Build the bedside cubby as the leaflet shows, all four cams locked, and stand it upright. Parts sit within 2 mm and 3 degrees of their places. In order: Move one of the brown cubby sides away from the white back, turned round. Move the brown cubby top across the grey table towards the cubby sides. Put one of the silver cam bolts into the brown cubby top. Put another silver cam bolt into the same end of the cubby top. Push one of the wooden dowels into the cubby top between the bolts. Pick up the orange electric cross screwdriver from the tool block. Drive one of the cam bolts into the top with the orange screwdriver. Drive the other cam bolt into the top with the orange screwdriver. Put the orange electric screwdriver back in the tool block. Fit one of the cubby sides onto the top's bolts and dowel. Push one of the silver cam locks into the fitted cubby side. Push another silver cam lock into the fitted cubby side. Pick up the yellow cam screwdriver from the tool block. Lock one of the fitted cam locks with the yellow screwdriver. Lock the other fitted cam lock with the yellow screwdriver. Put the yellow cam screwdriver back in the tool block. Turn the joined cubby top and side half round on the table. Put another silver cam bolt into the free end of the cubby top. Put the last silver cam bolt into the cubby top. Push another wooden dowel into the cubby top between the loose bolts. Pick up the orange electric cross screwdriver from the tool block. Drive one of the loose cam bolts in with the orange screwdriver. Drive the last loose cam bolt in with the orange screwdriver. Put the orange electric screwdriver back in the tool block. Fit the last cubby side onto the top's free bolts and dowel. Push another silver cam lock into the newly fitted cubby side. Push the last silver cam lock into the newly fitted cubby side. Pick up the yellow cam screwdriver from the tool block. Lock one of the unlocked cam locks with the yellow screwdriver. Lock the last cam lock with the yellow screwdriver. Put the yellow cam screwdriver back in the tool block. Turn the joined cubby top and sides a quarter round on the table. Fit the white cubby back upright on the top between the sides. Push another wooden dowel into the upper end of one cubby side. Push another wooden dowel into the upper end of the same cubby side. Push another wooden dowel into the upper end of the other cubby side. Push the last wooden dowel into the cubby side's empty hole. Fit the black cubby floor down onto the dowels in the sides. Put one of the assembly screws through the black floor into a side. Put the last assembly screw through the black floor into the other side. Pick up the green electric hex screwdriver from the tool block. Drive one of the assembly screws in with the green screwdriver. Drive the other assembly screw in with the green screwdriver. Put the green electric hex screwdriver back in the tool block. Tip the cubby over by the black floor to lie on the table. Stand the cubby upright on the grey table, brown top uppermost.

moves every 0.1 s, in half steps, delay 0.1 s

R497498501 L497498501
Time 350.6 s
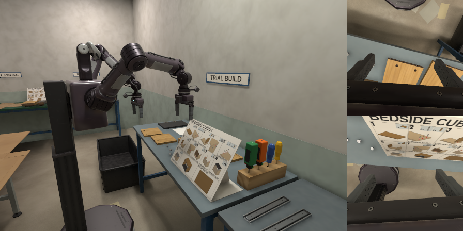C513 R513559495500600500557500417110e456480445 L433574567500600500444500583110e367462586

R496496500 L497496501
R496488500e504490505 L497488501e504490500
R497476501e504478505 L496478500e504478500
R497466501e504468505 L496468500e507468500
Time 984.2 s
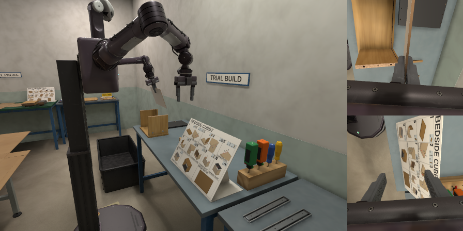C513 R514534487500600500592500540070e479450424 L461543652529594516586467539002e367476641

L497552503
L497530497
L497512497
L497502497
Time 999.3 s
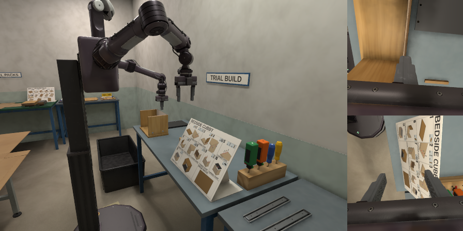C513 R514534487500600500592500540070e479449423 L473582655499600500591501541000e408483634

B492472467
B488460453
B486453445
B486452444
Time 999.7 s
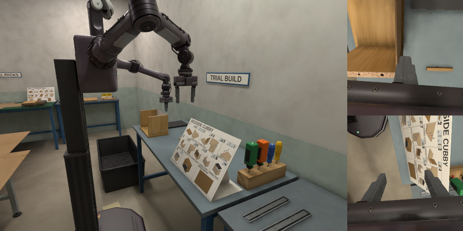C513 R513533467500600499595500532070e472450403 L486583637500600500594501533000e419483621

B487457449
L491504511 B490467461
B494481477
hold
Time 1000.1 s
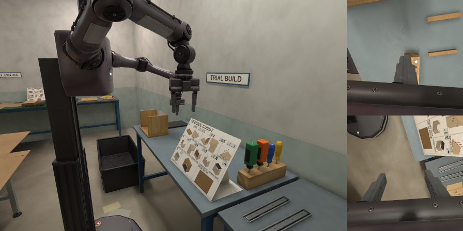C513 R507534422500600501599500517070e457449372 L507581595499600502598500518000e438483595

hold
hold
hold
hold
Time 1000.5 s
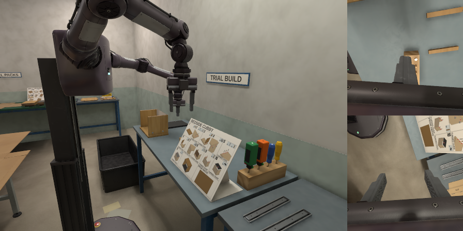C513 R506533425500600500599500516070e456449371 L508583597499600500598501517000e440484592

hold
hold
hold
hold
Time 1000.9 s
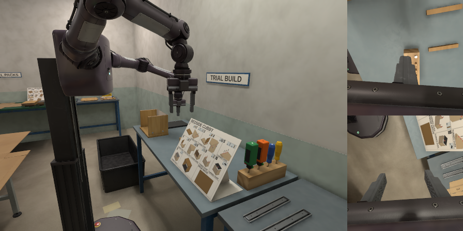C513 R506534421500600500599500515070e455449369 L508581594500600501599500517000e440483592

hold
L503514485500500500522
L509528465
L515544448
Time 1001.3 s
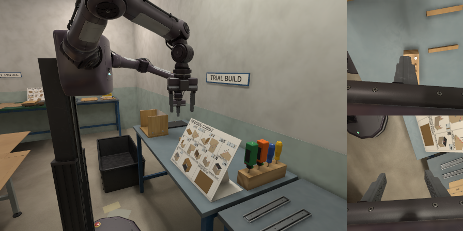C513 R506534423500600500599500516070e456449370 L509584593499600500599501517000e442485591

L520556437
L525564430498502499500
L526566431
L523566433
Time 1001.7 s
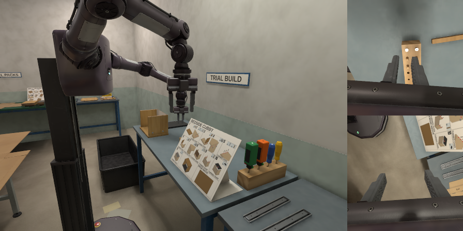C513 R506534422500600500599500516070e456449370 L514595581499600500599501516022e448491583

L521562435
L517550446
L509534461
L503514481
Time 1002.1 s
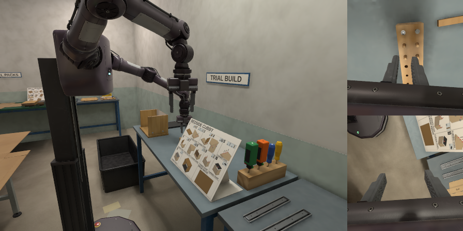C513 R506534422500600500599500516070e456449370 L519609567499600500599501516022e455501569

L498502496
hold
hold
hold
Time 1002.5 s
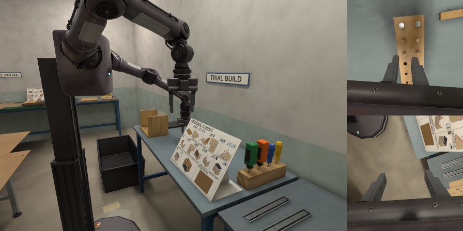C513 R506534422500600500599500516070e455449370 L520611565500600500599500516022e456503565

hold
L494512498
L492526497501500498500
L492530497
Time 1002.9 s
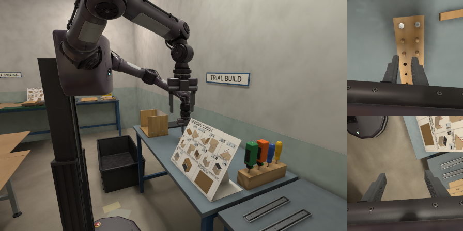C513 R506534422500600500599500516070e456449370 L520613565500600500599500516022e456504564

L493526500
L493522500
L494518498
hold
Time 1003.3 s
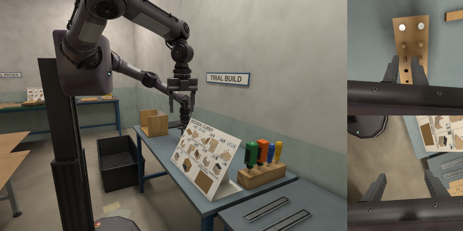C513 R506534422500600500599500516070e456449370 L520619564500600500599500516022e457509557

hold
L492496502
L492496502500500500478
hold
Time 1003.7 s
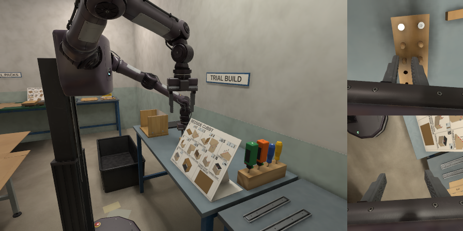C513 R506534422500600500599500516070e456449370 L520621564500600500599500516022e457510554

hold
L491496499
hold
hold
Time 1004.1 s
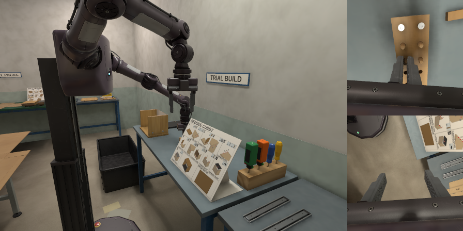C513 R506534422500600500599500516070e456449370 L520621564500600500599500516006e457511553

hold
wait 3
L492484502
L492468502
L493450500
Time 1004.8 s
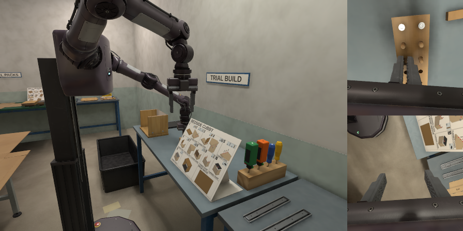C513 R506534422500600500599500516070e456449370 L520620564500600500599500516006e457510556

L488440504
L473440526
L457446551e468458577
L449454567e461460573
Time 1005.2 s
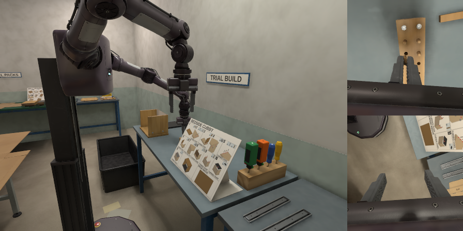C513 R506534422500600500599500516070e455449370 L518608567500600501599500516006e453501572

L445458572
L446458574
L446458574
L447456573
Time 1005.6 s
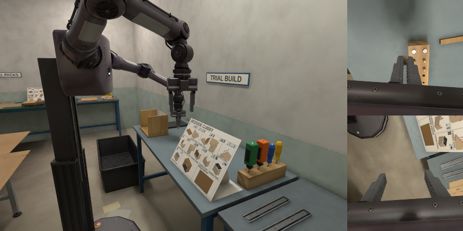C513 R506534422500600500599500516070e456449370 L507599583500600500599500516006e442492589

L445458572
L445458572
L447458573
L446456574
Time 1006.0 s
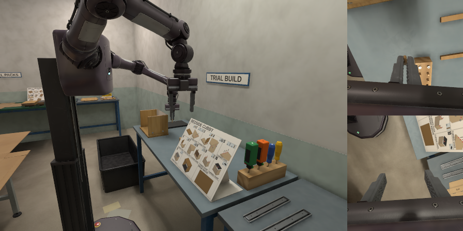C513 R506534422500600500599500516070e456449370 L495589599500600500599500516006e428486600

L447458573
L447458573
L448460571
L453470560
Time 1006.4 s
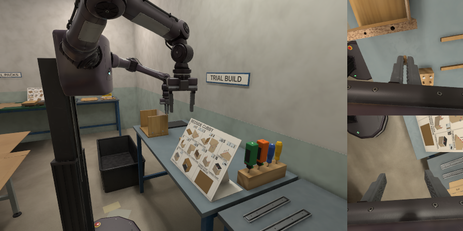C513 R506534423500600500599500516070e456449370 L484580616500600500599500516006e416482606

L465484546
L481506526500500500500
L494520506
L498516496
